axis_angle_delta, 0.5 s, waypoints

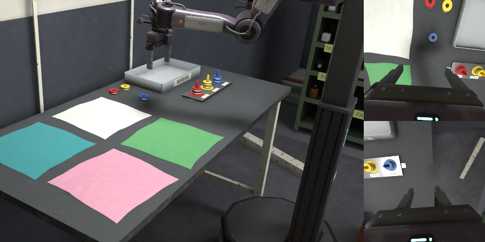R 386 -309 197, 0 0 -100, 0 -100 0, 56. L 521 265 186, 0 0 -100, 0 -100 0, 110. Base. Camera -305 1568 671, 43 -80 -43, -86 -51 8

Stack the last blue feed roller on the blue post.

right position: 0.3 0.0 -0.1; rotation: -0.68 0.73 0.10 0.1
left position: 0.3 0.0 -0.2; rotation: 0.09 0.99 -0.05 0.2
base: 7.2 0.7 -0.1
